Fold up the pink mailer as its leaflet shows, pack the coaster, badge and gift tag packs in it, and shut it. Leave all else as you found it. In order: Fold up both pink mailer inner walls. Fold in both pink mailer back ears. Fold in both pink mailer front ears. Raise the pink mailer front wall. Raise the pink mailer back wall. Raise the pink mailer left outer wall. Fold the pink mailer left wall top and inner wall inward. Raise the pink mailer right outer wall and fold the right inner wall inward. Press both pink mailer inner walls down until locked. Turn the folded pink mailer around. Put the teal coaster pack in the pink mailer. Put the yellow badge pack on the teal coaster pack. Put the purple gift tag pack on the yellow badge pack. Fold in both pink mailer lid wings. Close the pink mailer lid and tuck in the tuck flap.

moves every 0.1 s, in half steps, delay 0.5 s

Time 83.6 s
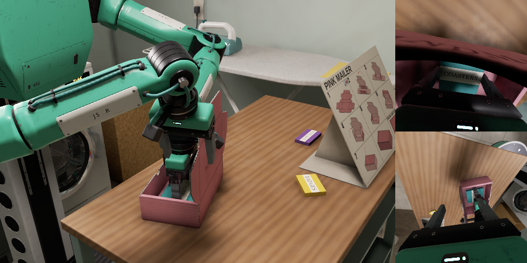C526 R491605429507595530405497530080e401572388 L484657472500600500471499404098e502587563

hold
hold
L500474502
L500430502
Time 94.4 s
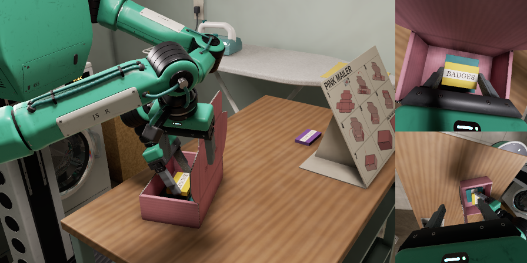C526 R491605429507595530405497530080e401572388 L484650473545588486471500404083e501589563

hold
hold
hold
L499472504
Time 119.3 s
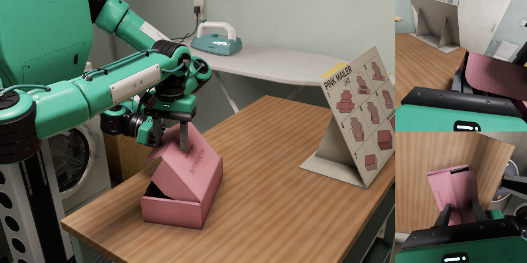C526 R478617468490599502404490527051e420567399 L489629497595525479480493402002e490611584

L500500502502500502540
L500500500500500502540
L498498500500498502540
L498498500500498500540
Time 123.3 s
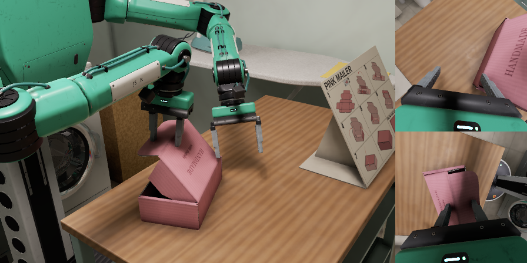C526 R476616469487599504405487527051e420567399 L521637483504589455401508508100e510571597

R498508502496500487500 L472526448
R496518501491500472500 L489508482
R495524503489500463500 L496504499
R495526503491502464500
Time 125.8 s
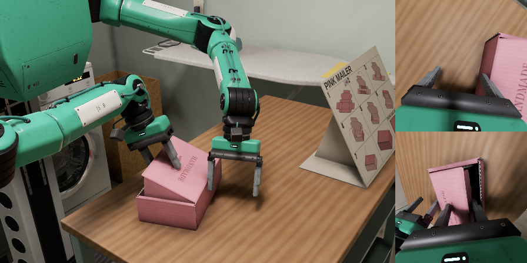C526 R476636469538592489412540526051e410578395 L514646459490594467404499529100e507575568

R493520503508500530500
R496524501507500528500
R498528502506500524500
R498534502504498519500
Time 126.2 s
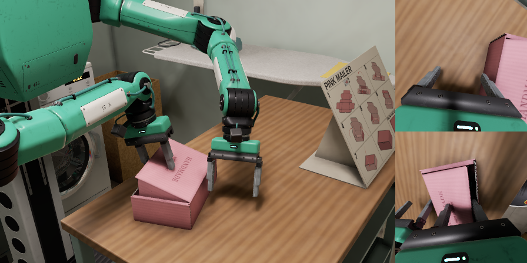C526 R471636470517598495406518528052e412577396 L514647459490594467404500529100e507575568

R498538502
R496530501
R498516502
hold
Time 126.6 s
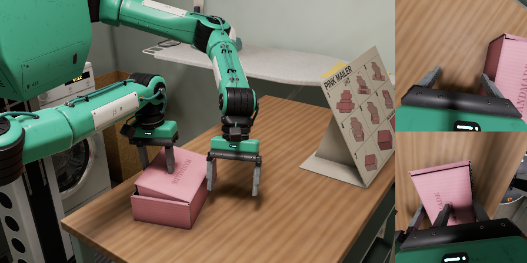C526 R470638470503600499404503529057e413577397 L514647460490594467404500529100e507575568

hold
hold
R500500502500500500500
hold
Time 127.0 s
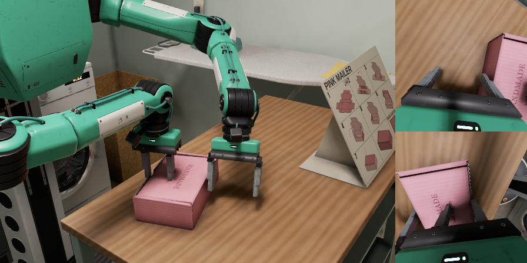C526 R470642470498600501404497528050e414579398 L514647460490594467404500529100e507575568

hold
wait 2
R497458493500500500530 L516470523
R492422480 L533442547
R484414456 L533432572
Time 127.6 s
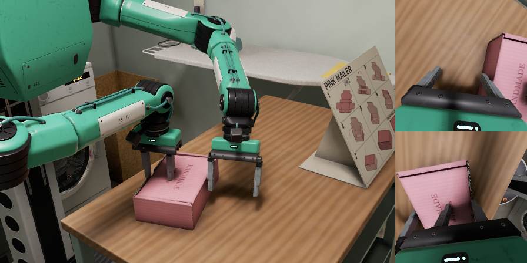C526 R470642470498600501404498529050e414579398 L514647459490594467404500529100e507575568

R475436432 L518444585
R470448415 L513448590e510468585
R467454410 L510450592
R467458410 L509450591
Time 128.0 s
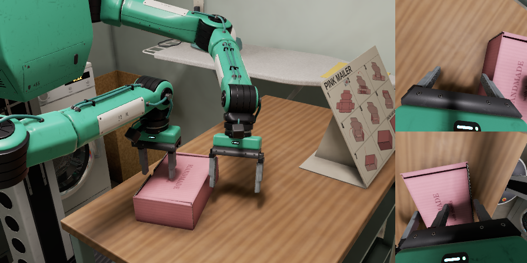C526 R470634468498600501404498529081e413575396 L518641464490594467404500528100e509572573

R472462417 L509454591
R482476447 L510452594
R491490482 L511454588
L506472554
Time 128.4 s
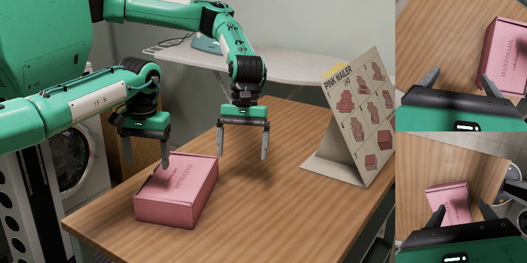C526 R464622452498600501404498528080e400568386 L522630482491594467404501528100e511566592

L502490521
hold
hold
hold
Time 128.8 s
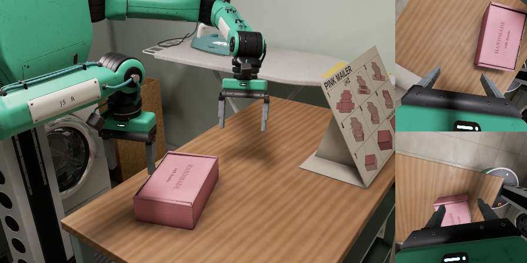C526 R459617440498600501404498529080e389564381 L524620501491594467404501528100e509561611

hold
hold
hold
hold
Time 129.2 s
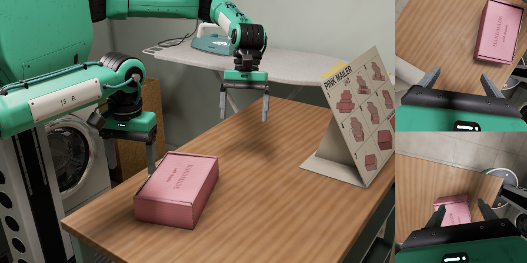C526 R460617440497600501404497529080e390564381 L525619503490594467404500529100e508561613

hold
hold
hold
hold
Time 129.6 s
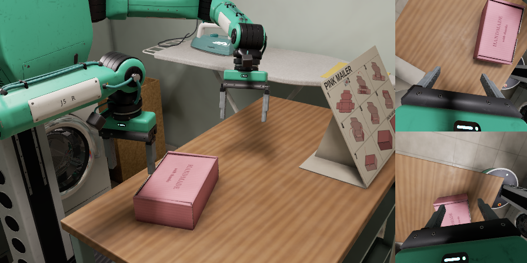C526 R460617440497600501404497529080e390564381 L525619504490594467404500529100e508561613

hold
hold
hold
hold
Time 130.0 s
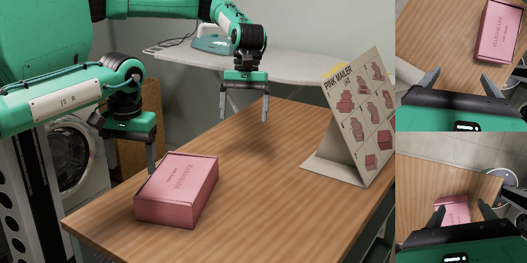C526 R460617440497600501404497529080e390564381 L525619503490594467404500529100e508561613

hold
hold
hold
hold
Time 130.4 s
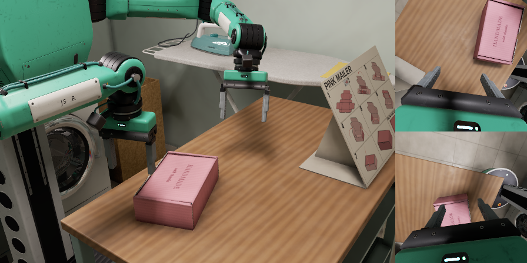C526 R460617440497600501404497529080e390564381 L525619503490594467404500529100e508561613

done
